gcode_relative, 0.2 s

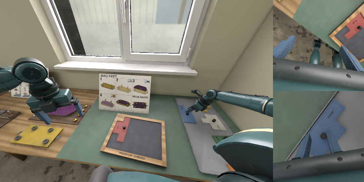R 437 -546 67, 35 17 -92, 42 -91 -1, 38. L 437 181 274, 0 0 -100, 0 -100 0, 110. Base. Head -18 36. Camera 112 -27 586, 77 -25 -59, -31 -95 0

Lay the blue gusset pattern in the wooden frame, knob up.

T1 G91 G1 X-0.4 Y-9.2 Z-1.3 A-0.1 B-0.5 C0.3 S37.6
